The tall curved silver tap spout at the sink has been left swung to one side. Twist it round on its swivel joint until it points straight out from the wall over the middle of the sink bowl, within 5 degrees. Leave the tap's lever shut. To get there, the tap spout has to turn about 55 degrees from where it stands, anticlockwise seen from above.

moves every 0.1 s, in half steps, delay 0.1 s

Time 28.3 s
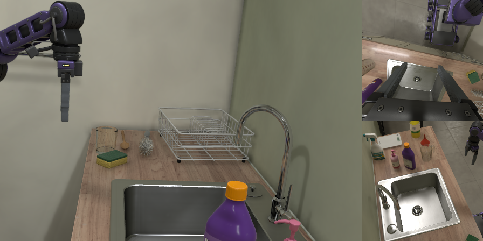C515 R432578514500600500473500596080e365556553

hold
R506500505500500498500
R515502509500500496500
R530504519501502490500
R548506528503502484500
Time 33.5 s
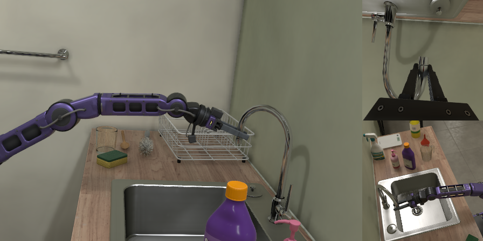C515 R564599578594534507493500600022e417592569

hold
R498496500500498500506
R492496495500500500500
R487496489
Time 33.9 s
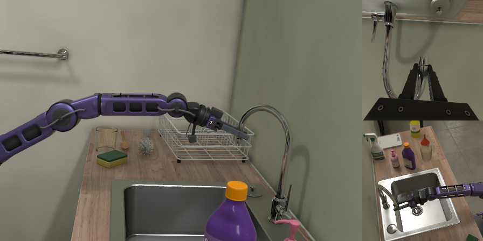C515 R564599578594534507493500600022e417592569

R476496474500504500500
R467496461502508500500
R463496447500508500500
R463498439500508500500
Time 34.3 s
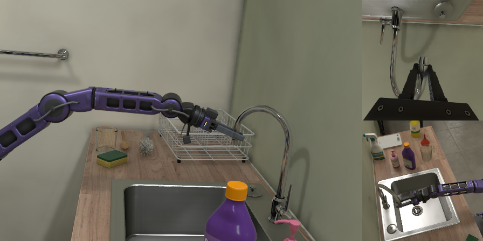C515 R559599572594534504496500600022e412585568

R466498429500510500500
R472498427500512500500
R479500424502512500500
R483500424500510500500
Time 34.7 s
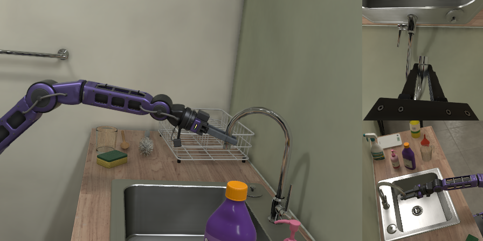C515 R552598558594534498502500600022e404577564

R489500425500510502500
R494500431502508502500
R499500442502508500500
R502500450500508500500
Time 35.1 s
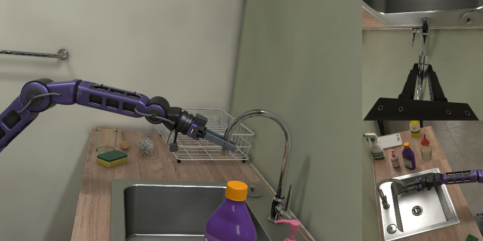C515 R550598545594534493507500600022e402575558

R503502466
R502502476
hold
R500502496
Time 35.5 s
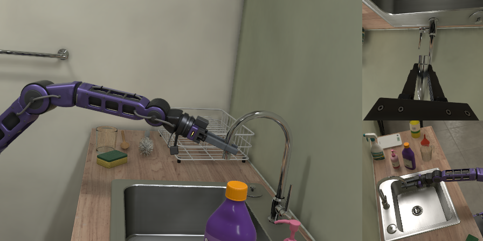C515 R550598537594534490510500599022e403576555

hold
hold
R500502500502502500518
hold
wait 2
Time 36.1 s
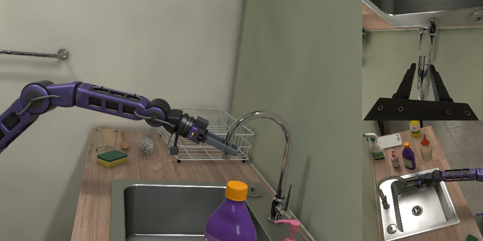C515 R550599536593534490511500599040e403576556

R494496501500500500540
R480492502
R459484504
R441478507
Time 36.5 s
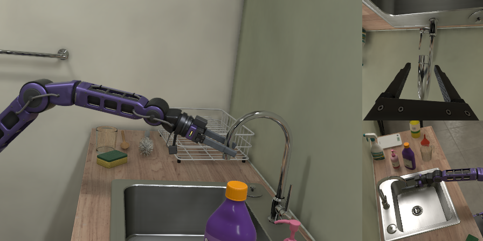C515 R548598537593534490511500599069e401574556

R429474508
R427474510
R437478509
R453484506
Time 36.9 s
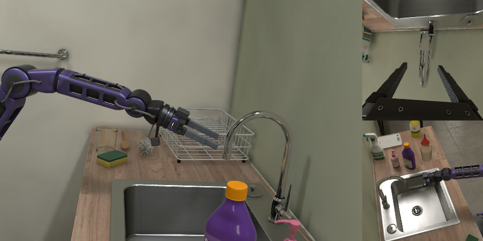C515 R534592538594534490511500599080e387565557

R472490504
hold
hold
hold
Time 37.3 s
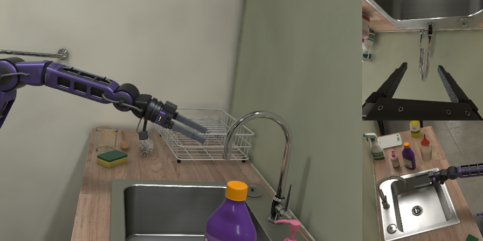C515 R527590539594534490511500599080e380561558

hold
hold
R500500500
hold
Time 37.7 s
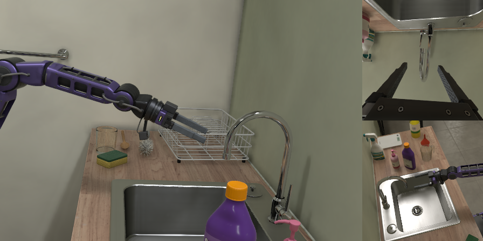C515 R527590539593534490511500599080e380561558

hold
hold
hold
hold
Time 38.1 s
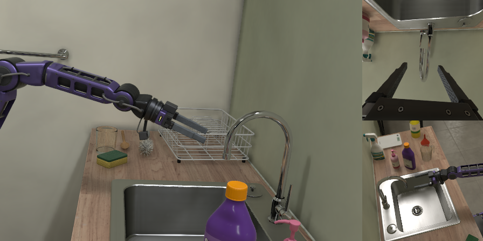C515 R527590539593534490511500599080e380561558

done
